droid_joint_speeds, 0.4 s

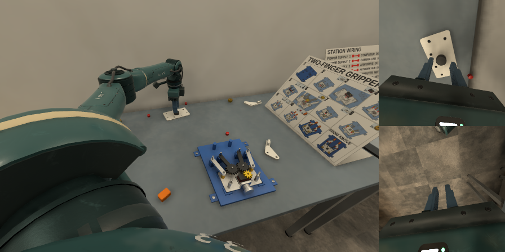R joints 92 84 -80 127 -83 100 -108, 329 -350 170, 0 0 -100, 48 88 -1, 18. L joints 77 60 -82 43 -92 84 115, 499 591 41, 0 0 -100, 75 66 0, 41. Torso joints 345. Base. Head 46 40. Camera 88 61 483, 53 55 -64, 72 -69 0

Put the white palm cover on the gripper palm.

[0.00, 0.00, 0.00, 0.00, 0.00, 0.00, 0.00, 0.84, -0.07, -0.01, 0.00, 0.00, 0.02, -0.07, 0.01, 0.63, 0.000, 0.000, 0.000, 0.000, 0.00, 0.00]
